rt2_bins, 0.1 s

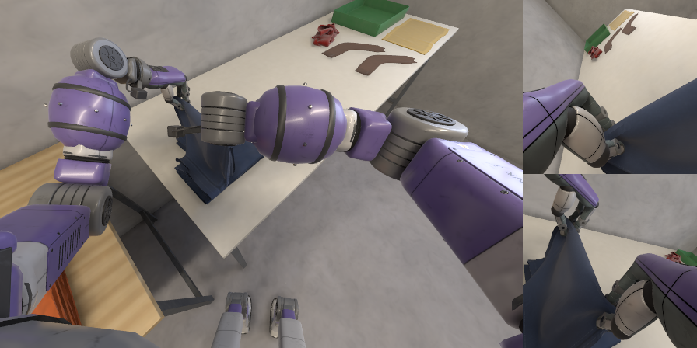R 463 131 195, 13 12 -98, 98 12 15, 3, tips 17 32 124, 22 51 126, 3 49 126, -13 48 122. L 590 285 195, 18 1 -98, -82 55 -15, 2, tips 19 -32 123, 22 -50 125, 5 -48 126, -13 -47 122. Base. Head 5 58. Camera 125 6 564, 53 5 -85, 9 -100 0

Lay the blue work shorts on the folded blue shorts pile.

0 130 126 124 128 129 126 254 128 128 128 128 128 128 128 128 128 128 128 128 131 125 124 128 131 127 255 128 128 128 128 128 128 128 128 128 128 128 128 128 128 128 128 128
